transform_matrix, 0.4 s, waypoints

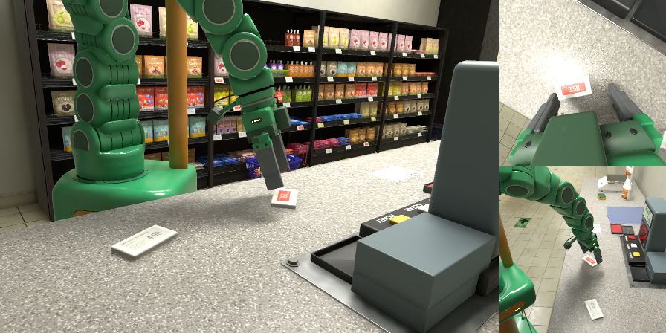R 280 442 61, 3 33 -94, 100 -8 0, 94. Camera 948 465 266, -95 -11 -28, -12 99 4
matrix: 0.070 0.997 0.026 0.280 0.941 -0.075 0.330 0.442 0.331 0.001 -0.944 0.061; gripper: 0.094

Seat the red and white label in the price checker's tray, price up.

matrix: 0.036 0.999 0.013 0.259 0.943 -0.038 0.331 0.457 0.331 0.001 -0.944 0.060
